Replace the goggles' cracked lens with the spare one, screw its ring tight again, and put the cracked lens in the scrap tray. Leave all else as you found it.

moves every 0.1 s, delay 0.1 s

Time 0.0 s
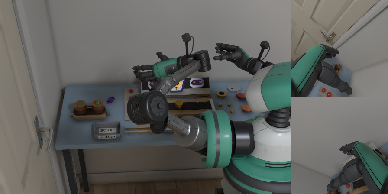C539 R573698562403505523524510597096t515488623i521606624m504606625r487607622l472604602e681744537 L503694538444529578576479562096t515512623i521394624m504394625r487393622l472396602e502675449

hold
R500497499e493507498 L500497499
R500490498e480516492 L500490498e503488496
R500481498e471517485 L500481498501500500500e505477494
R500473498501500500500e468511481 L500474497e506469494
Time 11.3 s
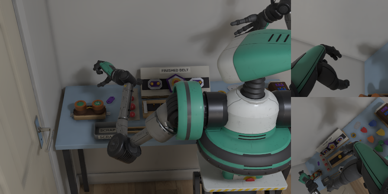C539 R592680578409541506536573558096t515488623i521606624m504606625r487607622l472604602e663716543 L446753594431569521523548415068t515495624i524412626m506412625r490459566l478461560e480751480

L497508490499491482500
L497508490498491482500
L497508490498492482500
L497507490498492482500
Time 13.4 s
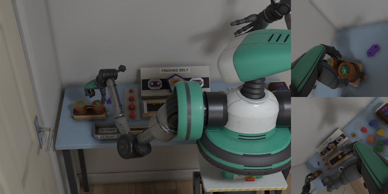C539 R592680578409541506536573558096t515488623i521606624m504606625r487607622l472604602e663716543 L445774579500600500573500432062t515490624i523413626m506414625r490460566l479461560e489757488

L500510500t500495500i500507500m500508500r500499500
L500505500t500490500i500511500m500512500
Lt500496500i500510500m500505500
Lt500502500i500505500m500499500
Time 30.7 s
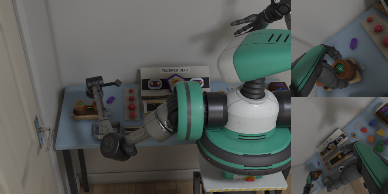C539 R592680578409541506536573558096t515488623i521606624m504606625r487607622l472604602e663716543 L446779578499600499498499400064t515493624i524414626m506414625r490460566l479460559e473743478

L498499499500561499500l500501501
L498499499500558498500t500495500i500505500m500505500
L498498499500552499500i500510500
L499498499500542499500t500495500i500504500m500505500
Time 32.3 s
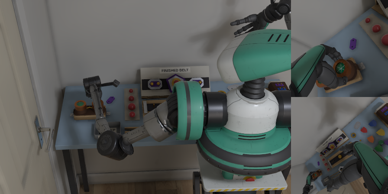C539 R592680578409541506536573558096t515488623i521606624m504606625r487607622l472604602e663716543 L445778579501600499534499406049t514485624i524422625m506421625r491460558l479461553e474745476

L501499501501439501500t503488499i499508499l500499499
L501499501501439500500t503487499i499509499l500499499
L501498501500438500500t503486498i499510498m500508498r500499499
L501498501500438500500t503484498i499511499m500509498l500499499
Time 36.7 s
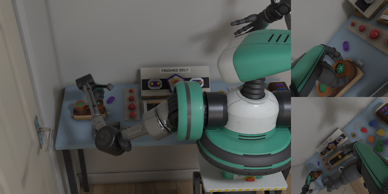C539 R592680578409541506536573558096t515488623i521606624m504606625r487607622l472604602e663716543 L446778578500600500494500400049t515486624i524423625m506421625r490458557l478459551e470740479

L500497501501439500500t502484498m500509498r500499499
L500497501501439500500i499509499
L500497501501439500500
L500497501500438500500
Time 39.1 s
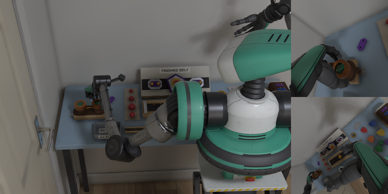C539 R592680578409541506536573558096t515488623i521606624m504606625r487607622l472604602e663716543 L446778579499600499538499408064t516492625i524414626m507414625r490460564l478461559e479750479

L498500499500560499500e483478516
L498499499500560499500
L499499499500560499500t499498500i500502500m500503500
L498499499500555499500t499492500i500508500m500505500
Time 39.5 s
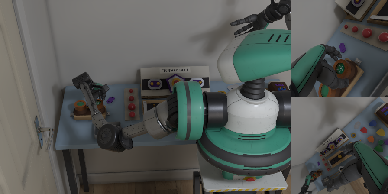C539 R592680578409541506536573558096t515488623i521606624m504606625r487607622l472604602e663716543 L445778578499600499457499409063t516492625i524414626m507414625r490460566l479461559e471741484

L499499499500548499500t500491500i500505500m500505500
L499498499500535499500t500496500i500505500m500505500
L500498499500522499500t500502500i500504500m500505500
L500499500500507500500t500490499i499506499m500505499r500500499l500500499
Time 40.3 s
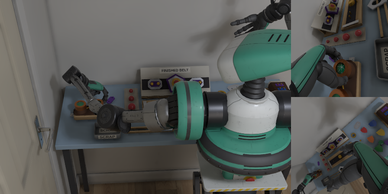C539 R592680578409541506536573558096t515488623i521606624m504606625r487607622l472604602e663716543 L445778578500600500422500437047t515484624i524423625m506422625r490460563l479461557e470731500

L501499501500446500500t502476495i499513498m500512497r500500497l501499498e503526450
L501499501501441500500t501480496i499510498m500510498r500500497l500500498
L500499501501440500500t501484498i499508499m500508499r500500497l500500498
L501499501501440500500t501487498i499506499m500506499l500500498e514520480
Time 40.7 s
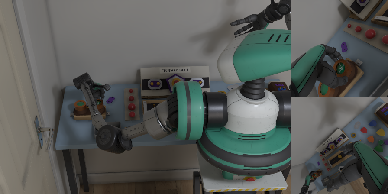C539 R592680578409541506536573558096t515488623i521606624m504606625r487607622l472604602e663716543 L445777578500600499494499400048t515485624i524423625m506422625r490460559l479460554e472742478

L501499501501440500500t501489499m500506499r500499498l500499498
L500499501501439500500i499506500l500499498
L500498502500441500500r500499499
L500498502500448500500t501487498i499507499m500507498r499499499l500499499
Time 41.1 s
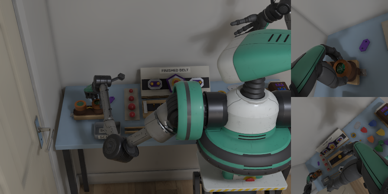C539 R592680578409541506536573558096t515488623i521606624m504606625r487607622l472604602e663716543 L445777579501600501562500421049t515485625i524423626m506421625r490459557l478459552e477748478

L501497501500458501500
L500498500499470501500m500506499r500499499
L500498500499481500500t501485498m500507499r500498499
L500499500499491500500t502483498i500508499
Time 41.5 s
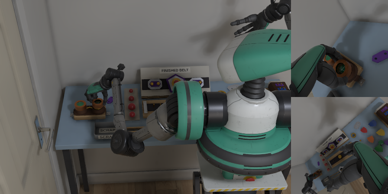C539 R592680578409541506536573558096t515488623i521606624m504606625r487607622l472604602e663716543 L445776579500600501594501465048t515486624i524423625m506422625r490458556l478458551e483752489

Lm500508498
Li499508499
Lt501484498
hold
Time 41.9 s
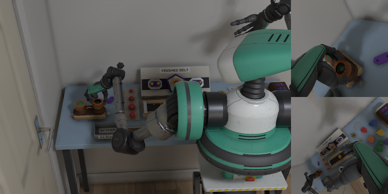C539 R592680578409541506536573558096t515488623i521606624m504606625r487607622l472604602e663716543 L445776579500600500595500468048t515485624i524423625m506422625r490457556l478458551e484752490

L500496500t500485498i499507499m500507499
L500490499500501499500
L497484495500502500500
L493481488500504500500
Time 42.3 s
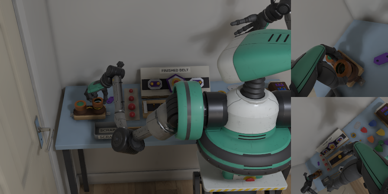C539 R592680578409541506536573558096t515488623i521606624m504606625r487607622l472604602e663716543 L445774579500600500594500467048t515485624i524423625m506422626r490457556l478458551e483752490

L486486477500505500500t501486498
L479495465500507500500
L475508458500508500500m500507498
L474518456499509500500t501487498
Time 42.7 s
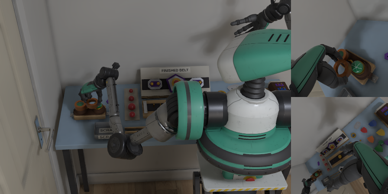C539 R592680578409541506536573558096t515488623i521606624m504606625r487607622l472604602e663716543 L439770569500600500591500459048t515486624i524423625m506422626r490457556l478458551e480751483

L476527460499509500500
L479534466499509500500
L484536474500507500500t501484498
L490534484500506500500t501483498
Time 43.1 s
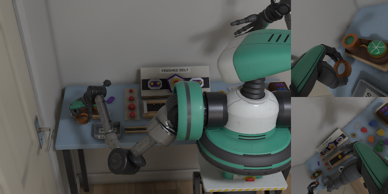C539 R592680578409541506536573558096t515488623i521606624m504606625r487607622l472604602e663716543 L429781554500600500586500448048t515486624i524423625m506422625r490457556l478458551e482753466

L495527492500504500500i499508499m500508498
L499519498
L501510500
hold
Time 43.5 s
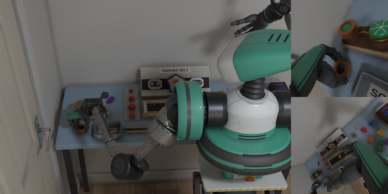C539 R592680578409541506536573558096t515488623i521606624m504606625r487607622l472604602e663716543 L428791551500600500583500444048t515485624i524423625m506422625r490457556l478458551e485755461

hold
Lt501485498i499507499m500507499
hold
Lt501489499i500505499m500505499
Lt500496500i500502500m500502500
Lt500501500i500499500m500499500
L500500500t500501500m500499500
L500499500t500502500i500498500m500498500
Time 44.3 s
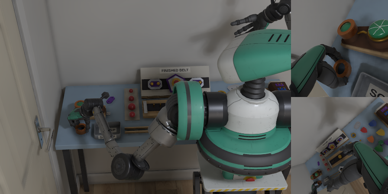C539 R592680578409541506536573558096t515488623i521606624m504606625r487607622l472604602e663716543 L428791551500600500583500444051t515487624i524422625m506421626r490457556l478458551e485755461

L500494500t500502500i500498500m500498500
L500488500t500505500i500494500m500495500r500501501l500501501
L501477501i500494500m500495500r500501502l500500503
L503468505t500499500i499500500m500501500r500502510l501503509e489492504
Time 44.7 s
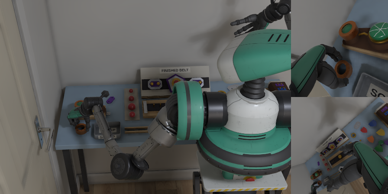C539 R592680578409541506536573558096t515488623i521606624m504606625r487607622l472604602e663716543 L428788551500600500583500444059t515491625i524418625m506417625r490458557l478459552e485755461

L509461516t501490500i499506500m500506500r500502508l501502507
L517462528t500498500i500502500m500502500r500501506
L524469539t500494500i500503500m500503500
L527478545t500501500i500499500m500500499l500500501
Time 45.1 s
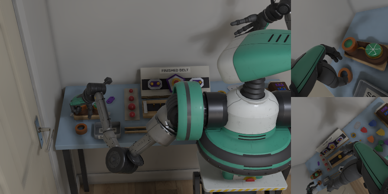C539 R592680578409541506536573558096t515488623i521606624m504606625r487607622l472604602e663716543 L433774558500600500583500444052t515486625i523420625m506419626r490460565l479461559e480751466

L527488545
L525494541m500499500
L519500530
L513503519
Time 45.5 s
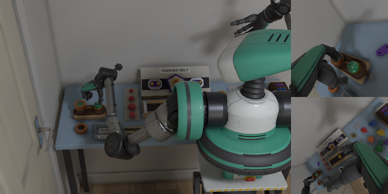C539 R592680578409541506537573558096t515488623i521606624m504606625r487607622l472604602e663716543 L443770575500600499583500444052t515486625i523419625m506419625r490460566l478461560e478749481

L506503509
L502501503
hold
hold
hold
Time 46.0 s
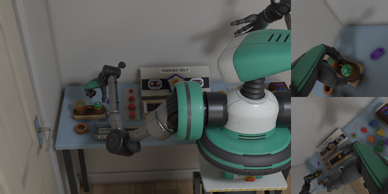C539 R592680578409541506536573558096t515488623i521606624m504606625r487607622l472604602e663716543 L445771579500600500583500444052t515487625i523419625m506419625r490460566l478461560e479749485

hold
hold
L499500499
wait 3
L501504500t500498500i500503500m500503500
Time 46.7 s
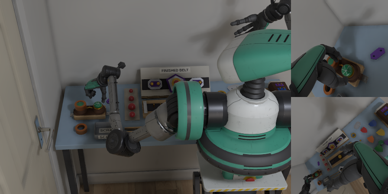C539 R592680578409541506536573558096t515488623i521606624m504606625r487607622l472604602e663716543 L445771579500600500583500444052t515487625i523419625m506419625r490460566l478461560e479749485

L502509500t500494500l500500499
L502515500t500498500i500502500m500502500l501500500
L501517501t500493499i500503499m500503499l501500499
L501515501t500501500i501500500m501500500l501500500
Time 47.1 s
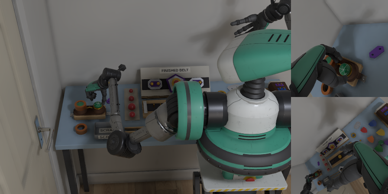C539 R592680578409541506536573558096t515488623i521606624m504606625r487607622l472604602e663716543 L446775579500600500583500444046t515483625i523422625m506422625r490460566l479461560e480750484

L500511500t500499500i501502500m500502500
L500506499t500496500i500504500m500504500
L500503499t500495500
Li500505500m500504500
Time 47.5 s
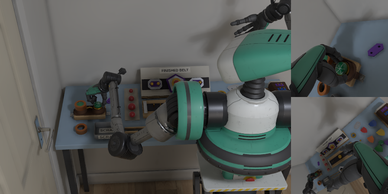C539 R592680578409541506536573558096t515488623i521606624m504606625r487607622l472604602e663716543 L446779579500600500583500444039t515479624i524426625m506426625r490460566l479461559e481751484

Lt500497499i500501500m500501500
Lt501488497i499505499m500506498r500500498l500500498
Lt502479494i499509498m500510497r500500497
Lt502478494i499511498m500512497r500500497l500500497
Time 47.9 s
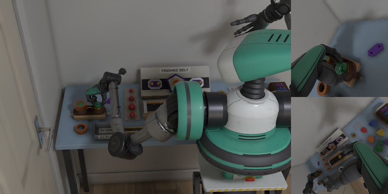C539 R592680578409541506536573558096t515488623i521606624m504606625r487607622l472604602e663716543 L446779579500600500583500444032t516475624i523429625m506427625r490460565l479461558e481751484

L501497500t501481495m500513497r500500497
L501492500t500489498i499507499m500509498r500500497l501499498
L503487495500499500500t500492498i499505499m500507498r500500497l501499498
L505483486500497500500t499493499i499503500m500505499r500500497l500499498
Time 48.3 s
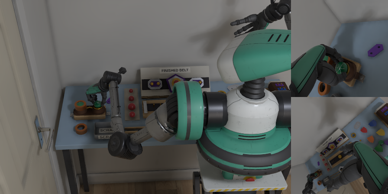C539 R592680578409541506536573558096t515488623i521606624m504606625r487607622l472604602e663716543 L446777579500600500583500444031t516475624i524430625m507428625r490460561l479460555e481751484

L511485475500495500500t499495499i500501500m500503499l500500498
L516491464500494500500t499496499r500499498l500500498e503506470
L520500456500494500500t500497499m500502499l500499499
L521506453500494500500i500501499r499498500
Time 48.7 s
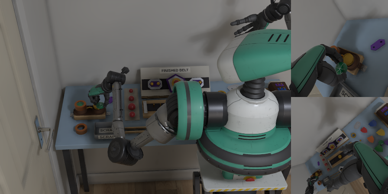C539 R592680578409541506536573558096t515488623i521606624m504606625r487607622l472604602e663716543 L452773565500600500587500451033t515476624i524430625m507428625r490459558l479459553e482753473

L520510455500494500500l500500501
L517513460499494499500t501493499i500502500m500504499
L513513469499495499500t501489498i499504499m499506498r500499499l500500499
L509511479t501486497i499506499m499508498r500499498
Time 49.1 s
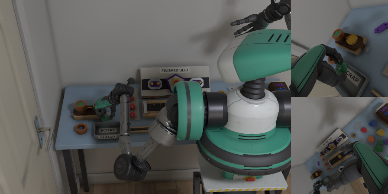C539 R592680578409541506536573558096t515488623i521606624m504606625r487607622l472604602e663716543 L458777551500600500590500457032t515476624i524430625m507428625r490458559l478459553e487756461

L505508489500498500500t501487497l500499498
Lt500493499i500503500m500505499
L501501499t500494499i500502500r500499499
L501500500499500500500t500494499m501504499
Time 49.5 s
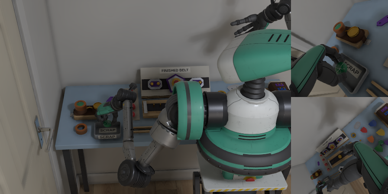C539 R592680578409541506536573558096t515488623i521606624m504606625r487607622l472604602e663716543 L460779547500600501591500460032t515475624i524430625m506428625r490457557l478458551e491758455

Lt500495499i500501499m501503499
Lt500496500i500501500r500501501l501501501
L500500500t500497500r500501502l501501502
L501506500t500496499r500501503l501501502
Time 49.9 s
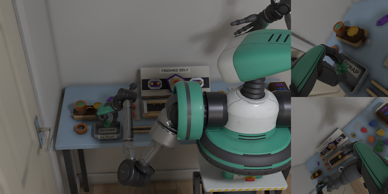C539 R592680578409541506536573558096t515488623i521606624m504606625r487607622l472604602e663716543 L460779547500600500591500460033t515476624i524430625m507428625r490457557l478459552e491758456

L502514500t500496499i499501500r500501502
L502523500m500502500l500500501e504501493
L501527500t500497500r500500501l500500501e505501492
L501524500r500500501e505501494
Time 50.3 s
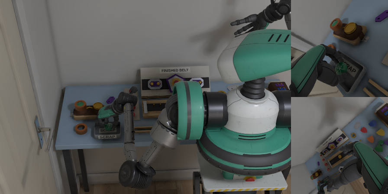C539 R592680578409541506536573558096t515488623i521606624m504606625r487607622l472604602e663716543 L460786547500600500591500460033t515476624i523430625m507428625r490458559l478459554e492758455

L501516500
L500508500t500497499i500500499r500501501l501501501
Lt500498499
Li500499500r500500502l501501502
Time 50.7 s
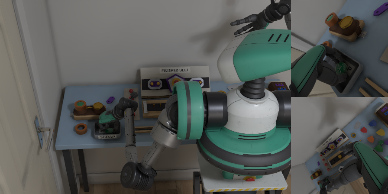C539 R592680578409541506536573558096t515488623i521606624m504606625r487607622l472604602e663716543 L460792547500600500591500460033t515477624i523429625m507428625r490459561l479460555e493758453

Lt500496499i500501500
Lt500492499i500503500m499504499r500500499l500499500
Lt500496500i500502500m500502500r500500499l500500499
Lt500501500i500499500m501500500
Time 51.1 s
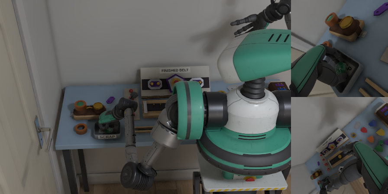C539 R592680578409541506536573558096t515488623i521606624m504606625r487607622l472604602e663716543 L460792547500600500591500460032t515476624i524430625m506428625r490459561l479460555e493758453

L500500500t500502500i500498500m500499500
Lt500502500i500497500m500498500
Lt500503500i500497500m500497500
Lt500503500i500497500m500497500
Lt500503500i500499500
hold
